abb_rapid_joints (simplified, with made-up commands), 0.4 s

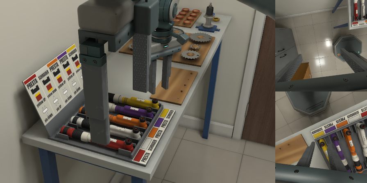R joints 117 17 -122 118 -76 59 123, 486 -43 953, 0 0 -100, 54 84 0, 41. L joints 15 122 9 111 128 -99 23, 360 500 1252, 0 0 -100, 0 -100 0, 128. Torso joints 694. Base. Camera 180 886 1542, 32 -79 -53, -92 -38 1
T_ROB_R: MoveAbsJ [116.5,16.9,-121.5,118.3,-76.4,58.8,122.9], v10, fine, tool0;
T_ROB_R: g_MoveTo 41.5;
T_ROB_L: MoveAbsJ [14.8,121.5,8.6,111.4,128.0,-99.4,22.9], v10, fine, tool0;
T_ROB_L: g_MoveTo 128.0;
Set_torso [693.6];
Set_base [0.0,0.0,0.0];

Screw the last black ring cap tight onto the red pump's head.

T_ROB_R: MoveAbsJ [125.1,19.4,-114.9,122.3,-66.4,64.2,122.6], v300, fine, tool0;
T_ROB_R: g_MoveTo 93.9;
T_ROB_L: MoveAbsJ [14.8,121.4,8.5,111.6,127.9,-99.3,23.0], v10, fine, tool0;
Set_torso [695.0];
Set_base [0.0,0.1,0.0];
